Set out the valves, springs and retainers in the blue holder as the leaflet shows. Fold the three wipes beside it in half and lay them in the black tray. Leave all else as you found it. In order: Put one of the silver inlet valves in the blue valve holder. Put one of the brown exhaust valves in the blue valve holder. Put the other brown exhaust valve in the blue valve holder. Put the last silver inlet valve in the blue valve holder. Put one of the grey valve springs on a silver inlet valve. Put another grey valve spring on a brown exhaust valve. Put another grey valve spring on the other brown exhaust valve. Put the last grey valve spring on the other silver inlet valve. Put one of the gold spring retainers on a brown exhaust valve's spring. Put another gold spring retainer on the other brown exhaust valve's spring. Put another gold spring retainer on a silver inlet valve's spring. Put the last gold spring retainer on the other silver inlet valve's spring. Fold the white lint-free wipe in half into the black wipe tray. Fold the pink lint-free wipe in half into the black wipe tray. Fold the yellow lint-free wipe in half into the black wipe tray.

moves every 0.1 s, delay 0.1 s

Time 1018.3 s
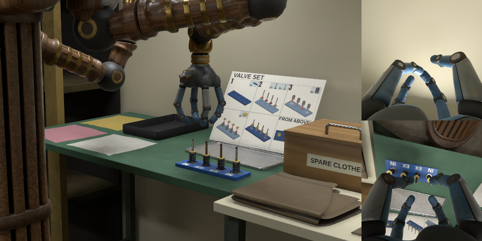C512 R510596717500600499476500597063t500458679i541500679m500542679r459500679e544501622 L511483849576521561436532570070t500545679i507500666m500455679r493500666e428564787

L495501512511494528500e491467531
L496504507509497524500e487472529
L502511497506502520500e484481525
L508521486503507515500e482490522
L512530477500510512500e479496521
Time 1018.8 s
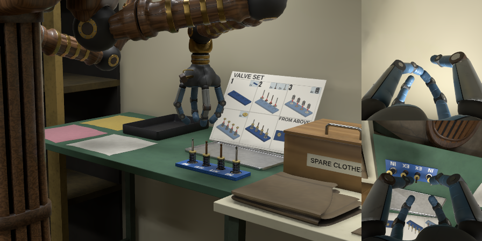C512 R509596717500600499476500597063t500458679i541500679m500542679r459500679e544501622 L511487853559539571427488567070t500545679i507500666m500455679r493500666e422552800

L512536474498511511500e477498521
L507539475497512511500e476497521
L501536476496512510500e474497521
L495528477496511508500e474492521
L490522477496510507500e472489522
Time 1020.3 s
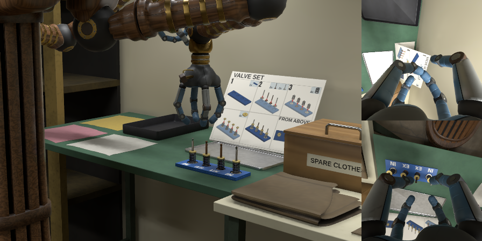C512 R510596716500600499476500597063t500458679i541500679m500542679r459500679e544501622 L493541819552578535475475593070t500545679i507500666m500455679r493500666e372536832

L465532487492502511500e476491506
L464530487492501510500e476491505
L464530487492500510500e475491505
L464528487492500510500e477491504
L465526487492500510500e479491503
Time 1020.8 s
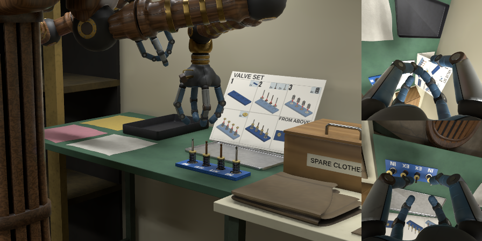C512 R509596717499600499476500597063t500458679i541500679m500542679r459500679e544501622 L473560812535591524481482597070t500545679i507500666m500455679r493500666e357531836

L465524487492499510500e481493502
L466521488493499509500e483494501
L468519489493499509500e484494501
L470518489493498508500e487494500
L471515489494498508500e488495500
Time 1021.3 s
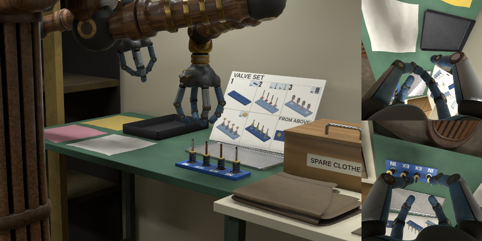C512 R509596717500600499476500597063t500458679i541500679m500542679r459500679e544501622 L454573807518598513481491598070t500545679i507500666m500455679r493500666e346527836

L473513490494498507500e488496500
L475512491495498506500e488496500
L477510492496499506500e490497500
L480508493496499505500e494497499
L483507494496499505500e493498500
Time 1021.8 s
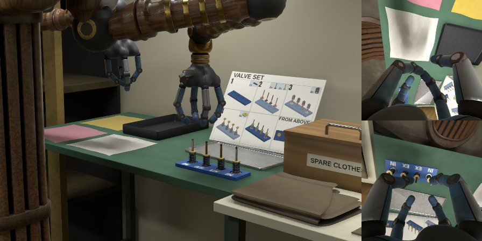C512 R509596717500600499476500597063t500458679i541500679m500542679r459500679e544501622 L439581802506600505478497598070t500545679i507500666m500455679r493500666e339525836

L486505495497499504500e494498500
L489504495498499503500e497498500
L492503496498499502500e498498500
L495501498e498500500
Le500501500
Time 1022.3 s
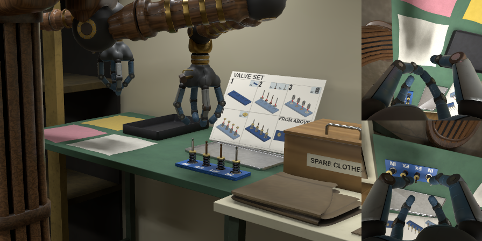C512 R509596717500600499476501597063t500458679i541500679m500542679r459500679e544501622 L433584800500600500476500597070t500545679i507500666m500455679r493500666e336524836

hold
hold
Li494500499r506500499
Li490500492r496500504
Lr496500504
Li489500492r495500505
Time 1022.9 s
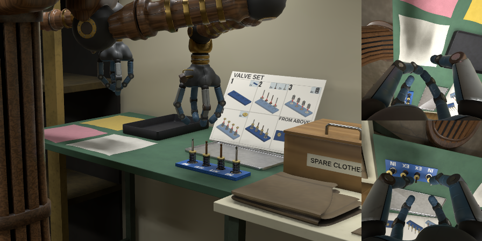C512 R509596717500600499476501597063t500458679i541500679m500542679r459500679e544501622 L433584800500600500476500597070t500545679i507500667m500455679r491500669e336524836

Li490500491r498500503
Li490500491r498500503
Li491500491r498500503
Li491500490r497500503
Li492500490r497500503
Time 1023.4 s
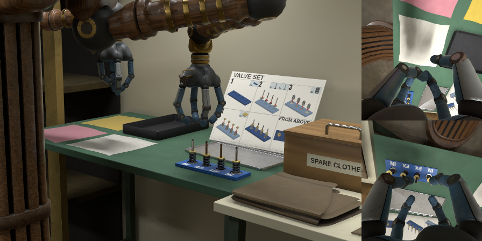C512 R509596717500600499476501597063t500458679i541500679m500542679r459500679e544501622 L433584800500600500476500597070t500545679i492500653m500455679r484500676e336524836

Li492500490
Li493500490
Li493500489
Li493500489
Li494500489
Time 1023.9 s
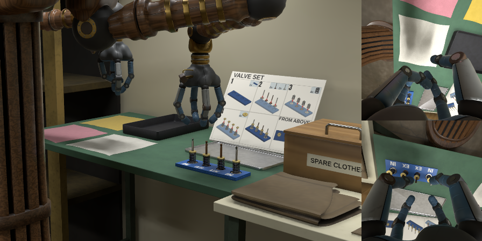C512 R509596717500600499476501597063t500458679i541500679m500542679r459500679e544501622 L433584800500600500476500597070t500545679i479500636m500455679r480500679e336524836

Li495500490
Li497500492
Li499500494
Li500500495
Lt500490500i500500495m500507500r506500499
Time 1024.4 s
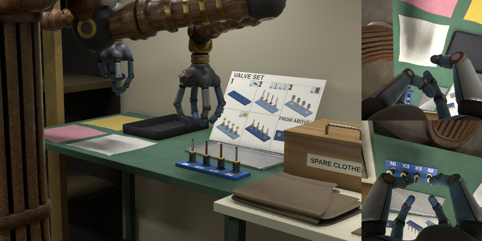C512 R509596717500600499476501597063t500458679i541500679m500542679r459500679e544501622 L433584800500600500476500597070t500545679i473500623m500455679r480500679e336524836

Li500500495r513500493
Li500500495m500507500
Li501500496m500506500r512500493
Li501500496r512500492
Lr511500492
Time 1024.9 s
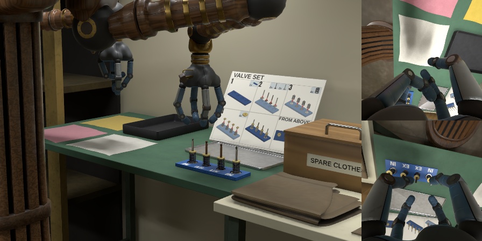C512 R509596717500600499476501597063t500458679i541500679m500542679r459500679e544501622 L433584800500600500476500597052t500535679i474500616m500464679r495500672e336524836

Li500500498r511500491
Lr511500491
Lr509500492
Lr506500494
hold
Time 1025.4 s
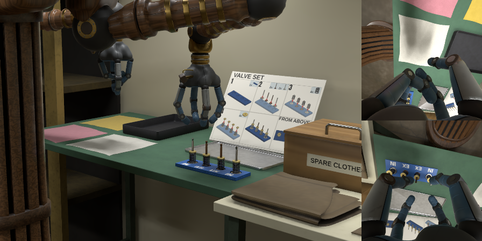C512 R509596717500600499476501597063t500458679i541500679m500542679r459500679e544501622 L433584800500600500476500597050t500535679i474500613m500465679r511500659e336524836

hold
Rt500507500i494500501m500493500
Ri492500499
Ri487500495 Lt500497498
Ri487500495 Lt500496497
Ri488500494 Lt500496497
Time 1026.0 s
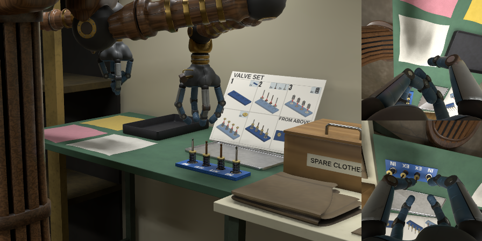C512 R509596717500600499476501597050t500465679i531500676m500535679r459500679e544501622 L433584800500600500476500597048t500533678i474500613m500465679r512500657e336524836

Ri488500494
Ri488500493 Lt500499499
Ri489500493
Ri489500493
Ri489500492
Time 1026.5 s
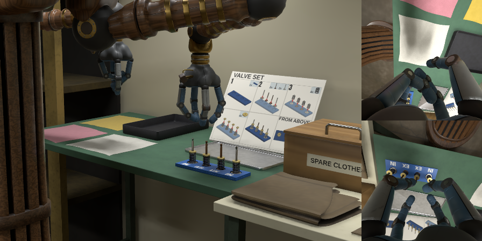C512 R509596717500600499476501597050t500465679i513500667m500535679r459500679e544501622 L433584800500600500476500597045t500530675i474500613m500465679r512500657e336524836

Ri490500492
Ri490500492
Ri491500491
Ri491500491
Ri491500491
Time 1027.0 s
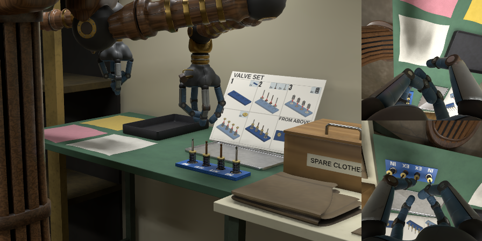C512 R509596717500600499476501597050t500465679i498500654m500535679r459500679e544501622 L433584800500600500476500597045t500530675i474500613m500465679r512500657e336524836

R499500499i492500490
Ri492500490
R499499499i493500490
Ri493500490
Ri494500490
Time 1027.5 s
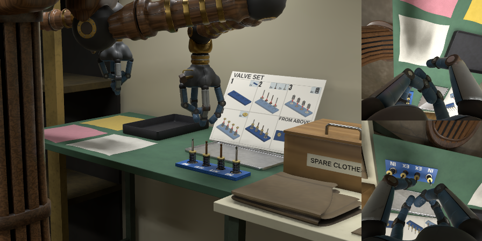C512 R509596716500600499476500597050t500465679i486500640m500535679r459500679e544501622 L433584800500600500476500597045t500530675i474500613m500465679r512500657e336524836

Ri494500489 B501501503
Ri495500489 B505503512
Ri495500489 B509507525
Ri496500489 B514511538
Ri496500489 B518515550
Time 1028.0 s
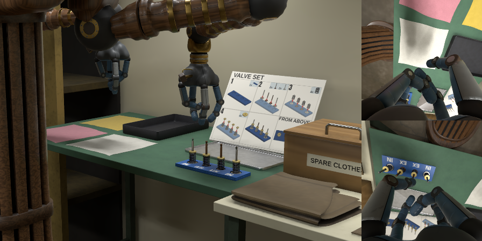C512 R508596723499600500472500596050t500465679i478500625m500535679r459500679e546501631 L428583803500600500472500596045t500530675i474500613m500465679r512500657e330524837

R498499502500500499500i497500492 B521518559
R498499500 B523520566
B525521570
B526522572
B525522572
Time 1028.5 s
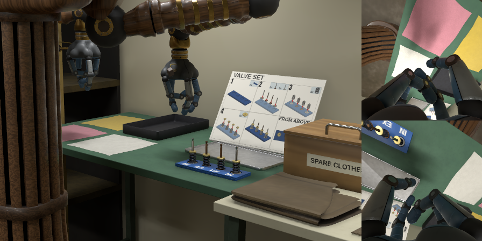C512 R488596774500600500448500586049t500465679i474500614m500535679r459500679e549501700 L391584830500600500448500586045t500530675i474500613m500465679r512500657e282524835

B524521569
L498499498 B522519563
B519516555
B516513546
B512509534
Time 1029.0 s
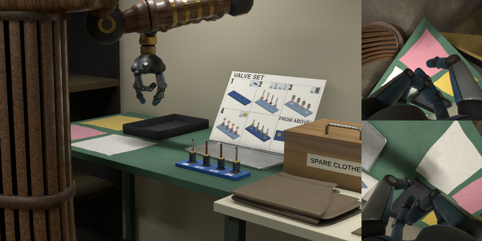C512 R461596811500600500430501572049t500466679i474500614m500535679r459500679e539501746 L353584844501600500431501572045t500530675i474500613m500465679r512500657e251524826

B507506520
B503502508
hold
hold
hold
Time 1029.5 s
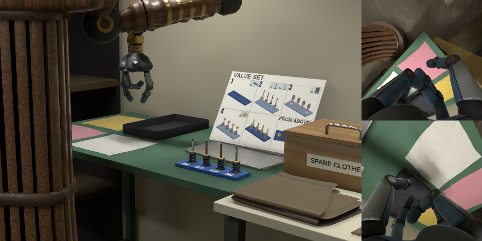C512 R451596821501600500426501567049t500466679i474500614m500535679r459500679e534501762 L341584846501600500426500567045t500530675i474500613m500465679r512500657e241524822

hold
hold
hold
hold
Rr502500500
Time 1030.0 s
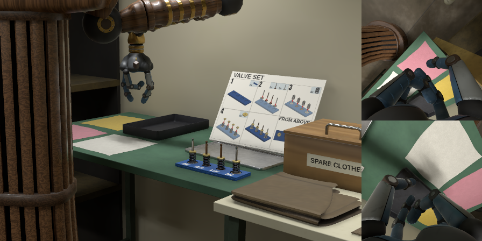C512 R452596821500600500426500567049t500466679i474500614m500535679r459500679e534501762 L342584846500600500426500567045t500530675i474500613m500465679r512500657e241524822

Rr506500501
Rr509500498
Rr510500497
Rr511500496
Rr510500497
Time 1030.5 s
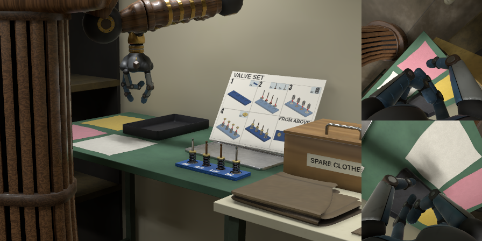C512 R452596821500600500426500567049t500466679i474500614m500535679r467500678e534501762 L342584846500600500426500567045t500530675i474500613m500465679r512500657e241524822

Rr509500497
Rr509500497
Rr509500497
Rr508500497
Rr508500497
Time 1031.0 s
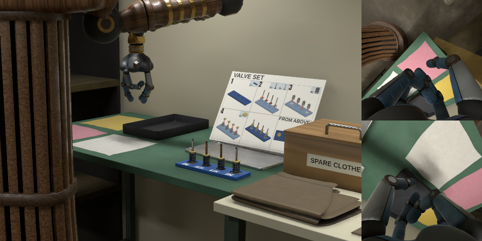C512 R452596821500600500426500567049t500466679i474500614m500535679r482500673e534501762 L342584846500600500426500567045t500530675i474500613m500465679r512500657e241524822

Rr508500497
Rr508500497
Rr508500496
Rr508500496
Rr508500496
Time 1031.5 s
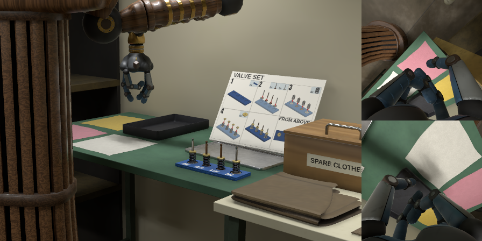C512 R452596821500600500426500567049t500466679i474500614m500535679r493500669e534501762 L342584846500600500426500567045t500530675i474500613m500465679r512500657e241524822

Rr508500496
Rr508500495
Rr508500495 Lr498500504
Rr508500495
Rr508500495 Lr498500504
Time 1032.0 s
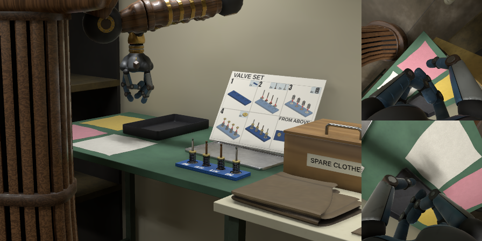C512 R452596821500600500426500567049t500466679i474500614m500535679r505500662e534501762 L342584846500600500426500567045t500530675i474500613m500465679r511500658e241524822

Rr506500495 Lr499500502
Rr504500497
hold
hold
hold
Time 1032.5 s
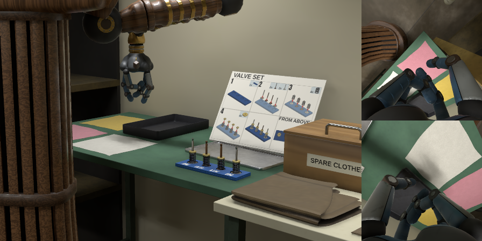C512 R452596821500600500426500567050t500465679i474500614m500535679r512500657e534501762 L342584846500600500426500567045t500530675i474500613m500465679r508500663e241524822

Rt500503498 Lt500501501
Rt500504497 Lt500502501
Rt500504497 Lt500502502
hold
Rt500501499
Rr498500504 Lt500501501
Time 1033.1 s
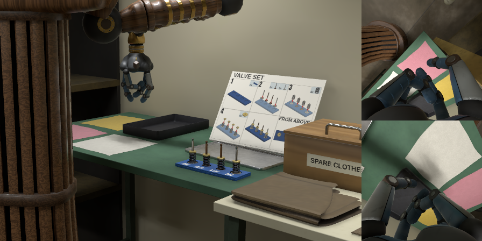C512 R452596821500600500426500567045t500470675i474500614m500535679r512500657e534501762 L342584846500600500426500567047t500532677i474500613m500465679r508500663e241524822

Lt500502501
Rr498500504 Lt500502501
Rr499500502
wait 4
Rt500499501
hold
hold
Rt500499501 Lr507500493
hold
Rt500499501 Lr506500493
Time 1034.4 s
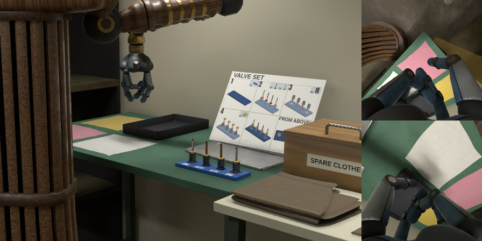C512 R452596821500600500426500567046t500469676i474500613m500535679r508500663e534501762 L342584846500600500426500567049t500534679i474500613m500465679r509500662e241524822

Rt500498501 Lr505500494
Lr505500494
Rt500498502 Lr504500494
Lt500498499r504500494
Rt500499501 Lt500496498r504500494
